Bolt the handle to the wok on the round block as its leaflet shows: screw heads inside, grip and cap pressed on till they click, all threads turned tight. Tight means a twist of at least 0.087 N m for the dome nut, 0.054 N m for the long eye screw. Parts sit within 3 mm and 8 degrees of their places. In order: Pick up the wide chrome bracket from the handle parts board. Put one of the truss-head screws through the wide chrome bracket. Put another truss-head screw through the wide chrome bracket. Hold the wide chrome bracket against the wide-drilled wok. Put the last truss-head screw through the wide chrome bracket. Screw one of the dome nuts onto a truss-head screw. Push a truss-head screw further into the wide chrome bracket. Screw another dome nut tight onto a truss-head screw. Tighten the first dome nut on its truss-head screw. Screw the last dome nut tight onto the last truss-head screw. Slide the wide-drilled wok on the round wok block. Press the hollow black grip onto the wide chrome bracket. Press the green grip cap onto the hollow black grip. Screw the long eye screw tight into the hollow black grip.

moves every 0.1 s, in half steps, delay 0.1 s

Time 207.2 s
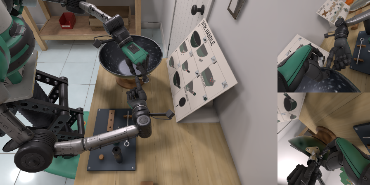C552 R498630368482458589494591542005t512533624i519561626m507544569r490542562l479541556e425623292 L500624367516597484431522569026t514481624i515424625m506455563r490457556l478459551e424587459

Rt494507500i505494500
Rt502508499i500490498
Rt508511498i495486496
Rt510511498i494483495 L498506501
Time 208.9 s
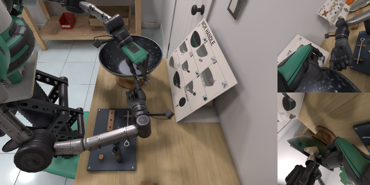C552 R497631368482458589494591542000t512542622i516555625m507544569r490542562l479541556e425623292 L500624367516597484431523569026t514480624i515424625m506455563r490457556l478459551e424587459

hold
hold
Rt499499500
Rt500501500
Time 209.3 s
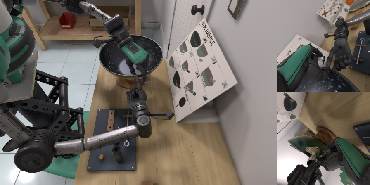C552 R498630368482458589494591542005t515533624i516561626m507544569r490542562l479541556e425623292 L500624367516597484431522569026t514480624i515424625m506455563r490457556l478459551e424587459

Rt500500501m500500502r500500501
Rr500499503l500500502
Rt500499501m500500502
Rm500500502r500499503
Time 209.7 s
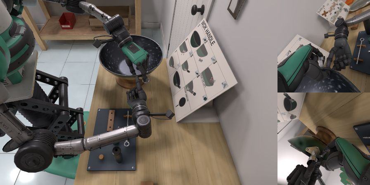C552 R498630368482458589494591542006t515532624i515562626m507544571r490541564l479541557e425623292 L500624367516597484431522569026t514480624i515424625m506455563r490457556l478459551e424587459

Rl500499501
Rm499500502
hold
Rm500500502l500499501
hold
R500500500504508485500
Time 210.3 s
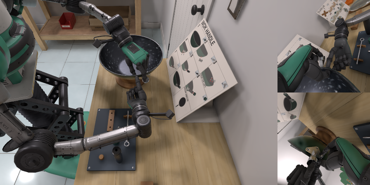C552 R498630368482458589494591542006t515532625i516562626m506544574r490540566l478539559e425623292 L500624367516597484431522569026t514480624i515424625m506455563r490457556l478459551e424587459

R500500500509522458500
R500500500510524451500
R499498498506514471500
hold
